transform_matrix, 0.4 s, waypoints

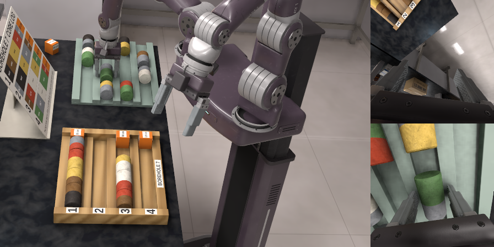R 219 -547 889, 0 0 -100, 94 -33 0, 61. L 379 296 1294, 37 13 -92, -32 95 0, 94. Base. Camera 922 1259 2080, -42 -70 -58, -89 43 13
right matrix: 0.332 0.943 -0.002 0.219 0.943 -0.332 0.000 -0.547 -0.001 -0.002 -1.000 0.889; gripper: 0.061
left matrix: -0.870 -0.323 0.372 0.379 -0.297 0.946 0.128 0.296 -0.393 0.001 -0.920 1.294; gripper: 0.094
base: 0.000 0.000 0.000

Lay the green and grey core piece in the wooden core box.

right matrix: 0.332 0.943 -0.002 0.218 0.943 -0.332 0.000 -0.546 -0.001 -0.002 -1.000 0.889; gripper: 0.033
left matrix: -0.870 -0.323 0.372 0.379 -0.297 0.946 0.127 0.296 -0.393 -0.001 -0.919 1.294
